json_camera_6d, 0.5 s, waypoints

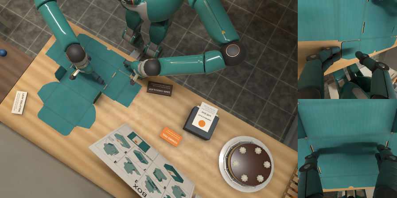R -288 -121 1134, -3 23 97, -83 -54 11, 126, tips 0 -80 143, 12 79 144, -12 79 144. L -84 -142 1136, -42 -8 90, -73 -57 -39, 37, tips 0 29 146, 12 -25 146, -12 -25 146. Base. Camera 1105, -1 -21 -98
{"right": {"position": [-0.288, -0.121, 1.134], "rotation": [-0.550, 0.808, -0.211, -0.835, -0.540, 0.106], "gripper": 0.126, "thumb": [0.000, -0.080, 0.143], "index": [0.012, 0.079, 0.144], "middle": [-0.012, 0.079, 0.144]}, "left": {"position": [-0.084, -0.142, 1.136], "rotation": [-0.543, 0.820, -0.182, -0.725, -0.567, -0.391], "gripper": 0.037, "thumb": [0.000, 0.029, 0.146], "index": [0.012, -0.025, 0.146], "middle": [-0.012, -0.025, 0.146]}, "base": [0.000, 0.000, 0.000]}

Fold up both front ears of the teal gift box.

{"right": {"position": [-0.288, -0.114, 1.153], "rotation": [-0.549, 0.806, -0.221, -0.835, -0.540, 0.105], "gripper": 0.126, "thumb": [0.000, -0.081, 0.143], "index": [0.012, 0.079, 0.144], "middle": [-0.012, 0.079, 0.144]}, "left": {"position": [-0.094, -0.147, 1.139], "rotation": [-0.545, 0.819, -0.180, -0.724, -0.568, -0.391], "gripper": 0.044, "thumb": [0.000, 0.029, 0.146], "index": [0.012, -0.032, 0.148], "middle": [-0.012, -0.033, 0.148]}, "base": [0.000, 0.000, 0.000]}
